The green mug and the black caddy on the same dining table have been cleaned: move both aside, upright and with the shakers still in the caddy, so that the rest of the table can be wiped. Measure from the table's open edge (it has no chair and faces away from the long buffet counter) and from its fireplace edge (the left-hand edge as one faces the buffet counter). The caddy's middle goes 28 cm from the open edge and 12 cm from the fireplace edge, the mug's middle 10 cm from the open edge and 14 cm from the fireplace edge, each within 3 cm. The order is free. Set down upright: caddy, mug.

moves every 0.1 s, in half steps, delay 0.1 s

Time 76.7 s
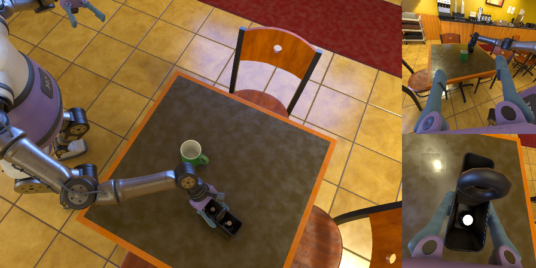C564 R516788312551575457436500423055e409744323 L399722473562513423431463438100e318769551

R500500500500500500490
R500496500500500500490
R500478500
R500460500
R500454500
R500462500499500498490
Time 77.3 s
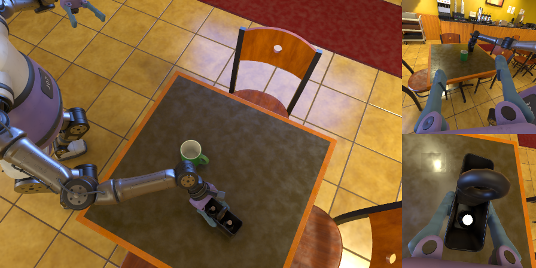C564 R516782312551575457436500423056e409743322 L399722473562513423431463438100e318769551

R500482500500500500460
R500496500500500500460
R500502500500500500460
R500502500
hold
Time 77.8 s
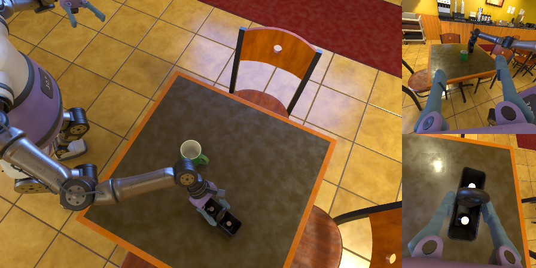C564 R516779312551575457436500423056e409741321 L399722473562513423431463438100e318769551

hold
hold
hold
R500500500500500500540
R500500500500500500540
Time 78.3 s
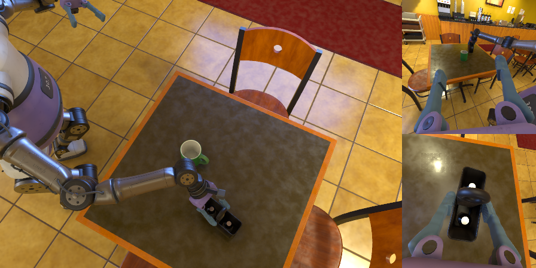C564 R516779312551575457436500423055e409741321 L399722473562513423431463438100e318769551

R500500500500500500540
R500500500500500500540
R500500500500500500521
hold
hold
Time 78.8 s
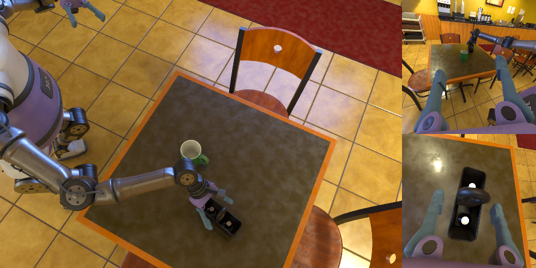C564 R516779312551575457436500423099e409741321 L399722473562513423431463438100e318769551

hold
hold
R500510500
R500526500
R500538500500502500500
R501536497
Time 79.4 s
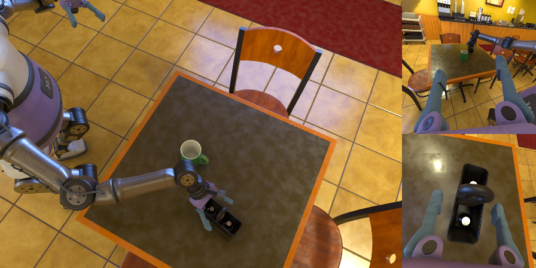C564 R516783312551575457436500424100e409742322 L399722473562513423431463438100e318769551

R501526497
R500516500
R501508502
hold
R500500500
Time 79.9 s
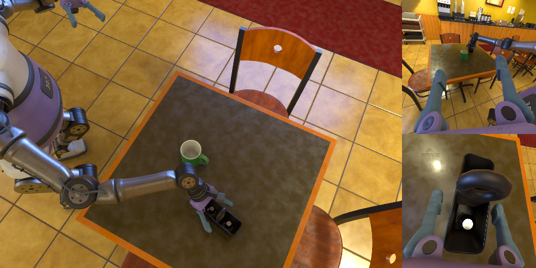C564 R516788312551575457435500424100e409744323 L399722473562513423431463438100e318769551

R498500501500500500460
R500500500500500500460
R500500500500500500460
R500500500500500500460
R500500500500500500460
R500500500500500500460
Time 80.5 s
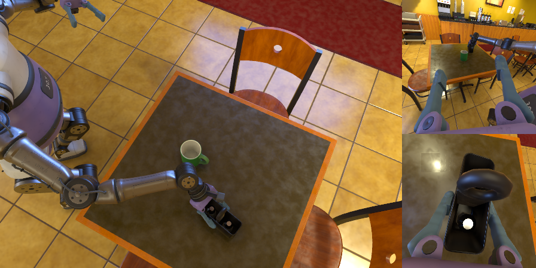C564 R516788312551575457435500424056e409744323 L399722473562513423431463438100e318769551

R500496500500500500490
R500480500500500500490
R500462500500500500490
R500454500
R500460500
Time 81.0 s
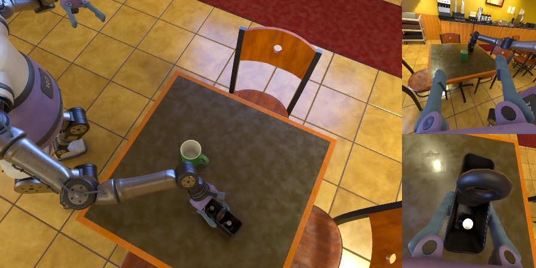C564 R516784312551575457435500424055e409743322 L399722473562513423431463438100e318769551

R500476500
hold
hold
hold
hold
R499478507500498500500
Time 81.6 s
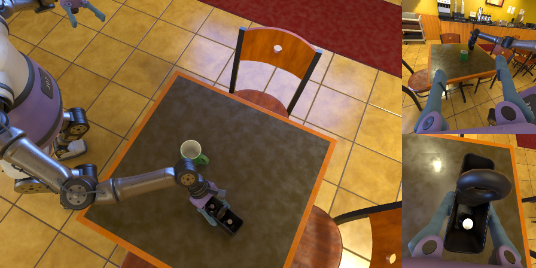C564 R516779312551575457435500424055e409741322 L399722473562513423431463438100e318769551

R501454517
R500430526499496498500
R500420535500494500500
R502416545500494500500
R503418559500492500500
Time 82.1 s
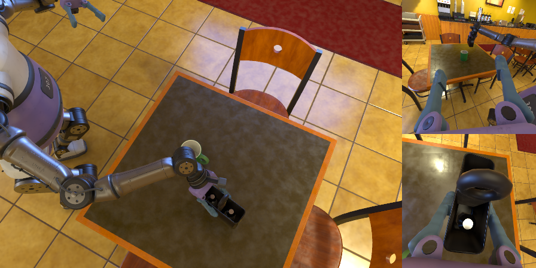C564 R516764318552575459438500422055e410737321 L399722473562513423431463438100e318769551

R503430575500490500500
R504448585500492500500
R504468596499492498500e520480533
R503482599499490498500e520482533
R504492601500490500500
